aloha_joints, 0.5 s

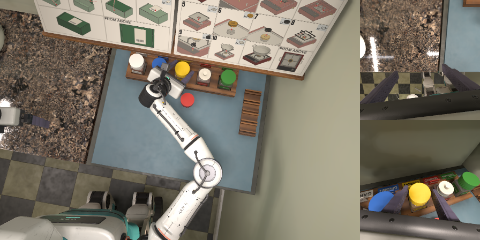R joints 100 39 -102 82 52 -77 83, 692 -338 130, 60 -41 -69, -55 -83 1, 69. L joints 117 34 -82 87 -67 114 -120, 440 175 279, 0 0 -100, 0 -100 0, 128. Torso joints 372. Base. Camera 332 -328 1158, 15 0 -99, 2 -100 1
[2.044, 0.601, -1.426, 1.525, -1.168, 1.981, -2.103, 1.00, 1.752, 0.675, -1.782, 1.431, 0.915, -1.342, 1.449, 0.54, 0.372, 0.000, 0.000, 0.000]

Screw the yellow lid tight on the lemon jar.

[2.045, 0.600, -1.427, 1.524, -1.169, 1.982, -2.103, 1.00, 1.724, 0.981, -1.717, 1.511, 1.254, -0.845, 0.568, 0.54, 0.371, 0.000, 0.000, 0.000]
